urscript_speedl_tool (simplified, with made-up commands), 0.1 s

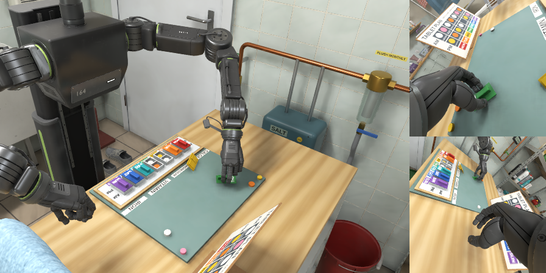R -255 571 497, 1 100 0, 92 -1 39, 23, tips 12 21 104, 19 57 105, 5 58 106, -9 34 55, -18 33 50. L 98 671 769, 0 100 0, -1 0 100, 22, tips 12 -22 105, 20 -57 105, 5 -57 105, -8 -34 55, -18 -33 50. Base. Camera 699, 3 57 82, 100 -5 0

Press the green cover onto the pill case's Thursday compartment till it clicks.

right: speedl(in_tool([0.000, 0.000, 0.000, 0.00, 0.00, 0.00]), a=5)
right: rq_move(180)
right: set_thumb([0.000, 0.000, 0.000])
right: set_index([0.000, 0.000, 0.000])
right: set_middle([0.000, 0.000, 0.000])
right: set_ring([0.000, 0.000, 0.000])
right: set_little([0.000, 0.000, 0.000])
left: speedl(in_tool([-0.001, -0.004, -0.002, -0.01, 0.00, -0.09]), a=5)
left: rq_move(216)
left: set_thumb([0.000, -0.030, 0.000])
left: set_index([0.000, 0.020, 0.000])
left: set_middle([0.000, 0.020, 0.000])
left: set_ring([0.000, 0.000, 0.000])
left: set_little([0.000, 0.000, 0.000])
set_base([0.000, 0.000, 0.00])
